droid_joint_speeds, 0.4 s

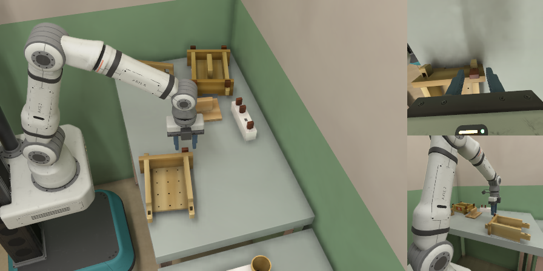R joints 19 11 109 0 60 83, 487 -148 93, 0 -1 -100, 98 -20 1, 44. Torso joints 292. Base. Camera 250 -961 1152, 22 60 -77, 95 -31 3

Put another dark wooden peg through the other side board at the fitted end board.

[-0.17, 0.29, -0.60, 0.00, 0.31, 0.06, 0.60, 0.000, 0.000, 0.000, 0.000]
